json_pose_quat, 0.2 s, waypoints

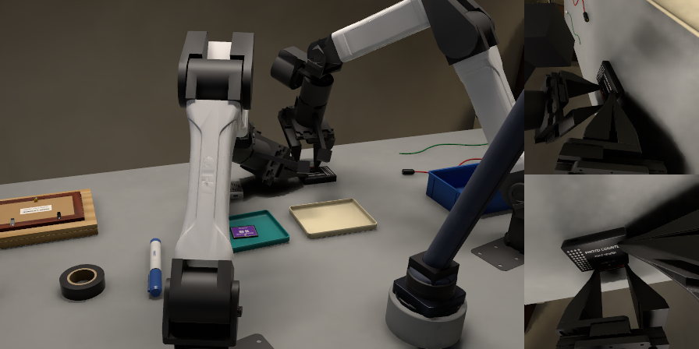R 473 -142 16, 36 -8 -93, 24 97 1, 42. L 431 -104 22, 15 -85 -50, -8 49 -87, 0. Camera -410 518 509, 77 -48 -43, -52 -85 2
{"right": {"position": [0.473, -0.142, 0.016], "rotation": [0.185, 0.121, 0.975, -0.018], "gripper": 0.042}, "left": {"position": [0.431, -0.104, 0.022], "rotation": [0.046, -0.072, 0.863, -0.498], "gripper": 0.000}}

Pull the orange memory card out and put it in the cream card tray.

{"right": {"position": [0.474, -0.142, 0.016], "rotation": [0.182, 0.119, 0.976, -0.018], "gripper": 0.032}}
